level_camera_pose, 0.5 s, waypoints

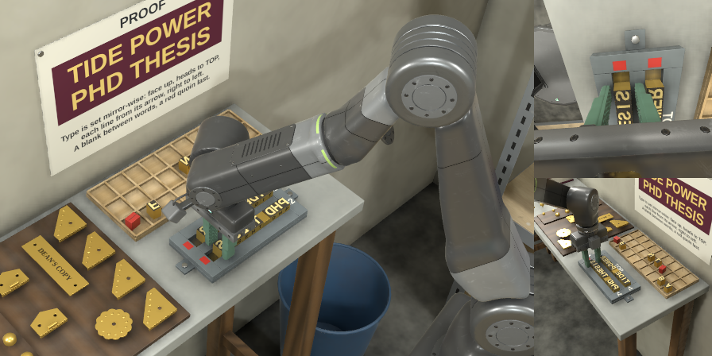R 13 1116 934, 4 100 3, -70 0 71, 30. Camera 1149, 6 71 70, 100 -8 0
R503779483504600503430500571030

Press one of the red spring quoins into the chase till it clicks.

R503774486504600503429500571028
